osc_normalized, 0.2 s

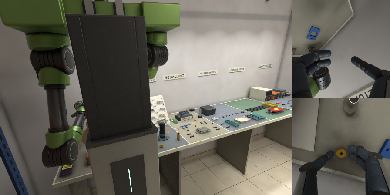R 609 -15 800, 0 0 -100, -45 89 0, 35, tips 0 -27 145, 12 25 146, -12 25 146. L 495 223 1032, 73 0 -68, 52 65 56, 44, tips 0 31 129, 12 -30 130, -12 -30 130. Base. Camera -582 39 1411, 92 -28 -28, -31 -95 -7

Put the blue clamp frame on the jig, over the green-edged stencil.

[0.002, -0.003, -0.007, 0.000, 0.000, 0.000, 0.44, 0.000, 0.000, 0.000, 0.000, 0.000, 0.000, 0.000, 0.000, 0.000, 0.000, 0.000, 0.000, 0.000, 0.000, 0.000, 0.31, 0.000, 0.000, 0.000, 0.000, 0.000, 0.000, 0.000, 0.000, 0.000, 0.000, 0.000, 0.000]
